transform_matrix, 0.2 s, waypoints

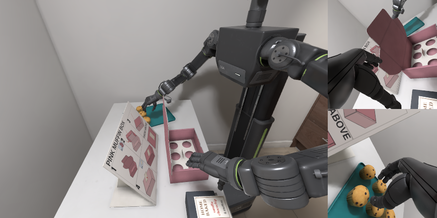R 506 -231 137, 17 -26 -95, 98 3 17, 37, tips 13 14 104, 20 64 106, 5 64 105, -8 34 56, -18 33 50. L 443 365 265, 10 -24 -97, -39 89 -26, 81, tips 13 10 103, 18 -89 104, 3 -90 105, -11 -90 102, -24 -88 86. Base. Camera 622 591 661, -22 -82 -54, -96 28 -4
right matrix: 0.017 0.985 0.172 0.506 0.966 0.029 -0.257 -0.231 -0.258 0.170 -0.951 0.137; gripper: 0.037; thumb: 0.013 0.014 0.104; index: 0.020 0.064 0.106; middle: 0.005 0.064 0.105; ring: -0.008 0.034 0.056; little: -0.018 0.033 0.050
left matrix: -0.917 -0.386 0.104 0.443 -0.400 0.885 -0.237 0.365 0.000 -0.259 -0.966 0.265; gripper: 0.081; thumb: 0.013 0.010 0.103; index: 0.018 -0.089 0.104; middle: 0.003 -0.090 0.105; ring: -0.011 -0.090 0.102; little: -0.024 -0.088 0.086
base: 0.000 0.000 0.000

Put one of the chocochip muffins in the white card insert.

right matrix: 0.016 0.985 0.172 0.509 0.966 0.029 -0.256 -0.235 -0.258 0.170 -0.951 0.133; gripper: 0.056; thumb: 0.013 0.003 0.104; index: 0.020 0.076 0.106; middle: 0.005 0.075 0.105; ring: -0.008 0.034 0.055
left matrix: -0.917 -0.386 0.104 0.442 -0.400 0.885 -0.237 0.365 -0.001 -0.259 -0.966 0.265
